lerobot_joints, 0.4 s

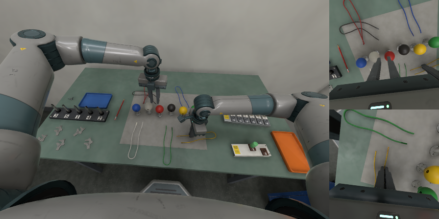R joints 69 35 -96 125 -114 85 -8, 439 -124 13, 0 1 -100, 99 16 0, 3. L joints 92 27 -103 104 -91 78 71, 579 89 123, 0 0 -100, -10 -100 0, 24. Torso joints 734. Base. Camera 130 5 648, 60 4 -80, 7 -100 0
{"right_j1.pos": 69.3, "right_j2.pos": 35.4, "right_j3.pos": -95.9, "right_j4.pos": 125.0, "right_j5.pos": -114.3, "right_j6.pos": 84.9, "right_j7.pos": -7.8, "right_grip.pos": 2, "left_j1.pos": 92.0, "left_j2.pos": 26.7, "left_j3.pos": -102.6, "left_j4.pos": 103.6, "left_j5.pos": -91.1, "left_j6.pos": 77.9, "left_j7.pos": 71.2, "left_grip.pos": 19, "t1.pos": 733.6, "forward.pos": 0.0, "left.pos": 0.0, "turn_left.pos": 0.0}

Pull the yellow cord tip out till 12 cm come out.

{"right_j1.pos": 68.0, "right_j2.pos": 36.4, "right_j3.pos": -92.3, "right_j4.pos": 129.4, "right_j5.pos": -117.4, "right_j6.pos": 86.7, "right_j7.pos": 9.3, "right_grip.pos": 0, "left_j1.pos": 90.8, "left_j2.pos": 22.8, "left_j3.pos": -102.8, "left_j4.pos": 101.5, "left_j5.pos": -91.8, "left_j6.pos": 77.9, "left_j7.pos": 74.3, "left_grip.pos": 19, "t1.pos": 733.7, "forward.pos": -0.2, "left.pos": 0.2, "turn_left.pos": 0.0}
